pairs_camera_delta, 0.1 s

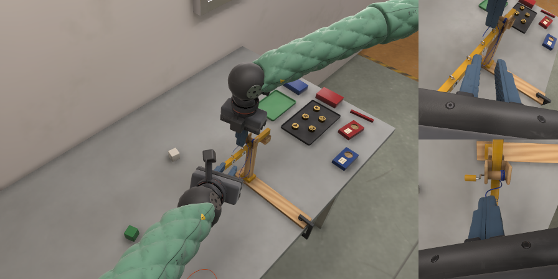R 88 4 969, 0 67 74, 86 37 -34, 0. L 47 75 885, 32 -30 90, 93 26 -25, 20. Camera 939, 0 -67 -74

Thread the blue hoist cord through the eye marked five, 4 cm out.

R: position x=-2 y=-2 z=+2 rotation rx=+0.1 ry=-0.1 rz=+0.1 | L: position x=+5 y=+1 z=+5
